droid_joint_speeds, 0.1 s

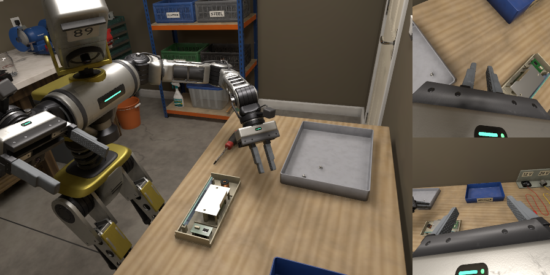R joints 83 120 -43 143 -88 53 27, 342 -359 345, 91 2 -42, 9 -99 14, 110. L joints 75 34 -76 94 -108 55 9, 555 36 98, 42 -51 -75, -77 -64 0, 24. Torso joints 388. Base. Camera 719 -639 622, -38 77 -51, 91 39 -10

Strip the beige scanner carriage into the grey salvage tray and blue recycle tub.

[0.00, 0.00, -0.01, 0.00, 0.00, 0.00, -0.01, 0.00, -0.01, -0.14, 0.01, 0.01, 0.39, 0.04, -0.65, 0.78, 0.000, 0.000, 0.000, 0.00]
